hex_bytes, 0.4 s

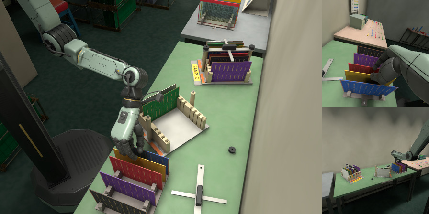R -89 729 458, 25 94 -24, -58 -6 -81, 3, tips 19 40 148, 21 73 150, 8 52 90, -13 48 79. Base. Camera 901, 0 73 68, 100 1 0

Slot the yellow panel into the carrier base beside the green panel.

7877EA937800800800FFF80C8867D881A7617CE8037FE7E28008007E5800800800
